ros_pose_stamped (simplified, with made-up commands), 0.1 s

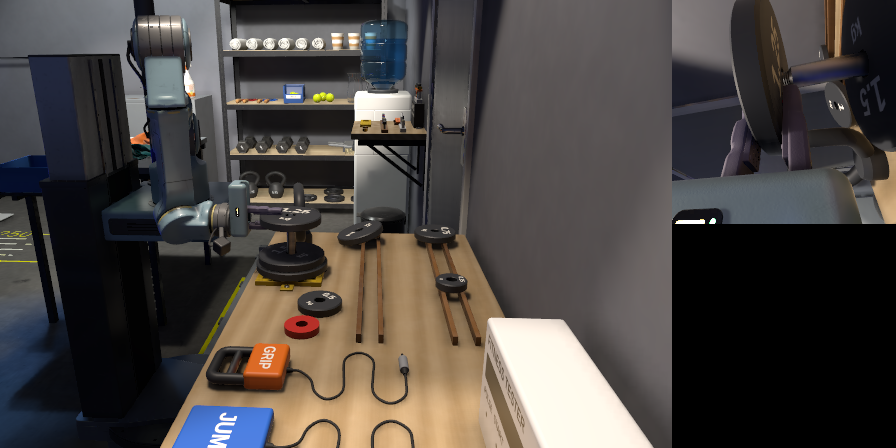R 375 -351 106, 100 0 -1, -1 0 -100, 16. Base. Camera 560 -1329 424, -7 95 -31, 100 7 -1
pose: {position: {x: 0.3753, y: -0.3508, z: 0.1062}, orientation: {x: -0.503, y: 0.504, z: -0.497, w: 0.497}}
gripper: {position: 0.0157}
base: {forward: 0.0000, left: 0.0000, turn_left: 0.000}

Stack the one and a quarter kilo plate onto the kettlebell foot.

pose: {position: {x: 0.3751, y: -0.3503, z: 0.0887}, orientation: {x: -0.507, y: 0.506, z: -0.493, w: 0.493}}
gripper: {position: 0.0005}
